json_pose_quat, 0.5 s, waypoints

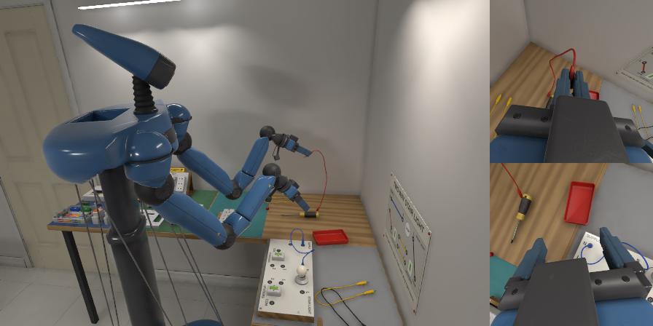R 585 148 223, 56 22 -80, 35 -94 -1, 89. L 669 376 373, 87 -1 -50, 6 -99 12, 10. Base. Camera 332 -1032 888, 2 93 -36, 100 -4 -6
{"right": {"position": [0.585, 0.148, 0.223], "rotation": [0.060, -0.933, -0.167, -0.313], "gripper": 0.089}, "left": {"position": [0.669, 0.376, 0.373], "rotation": [0.037, 0.864, 0.054, 0.499], "gripper": 0.010}, "base": [0.000, 0.000, 0.000]}

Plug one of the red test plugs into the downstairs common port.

{"right": {"position": [0.585, 0.149, 0.217], "rotation": [0.065, -0.932, -0.183, -0.307]}, "left": {"position": [0.633, 0.299, 0.470], "rotation": [0.079, 0.810, -0.075, 0.577], "gripper": 0.000}}
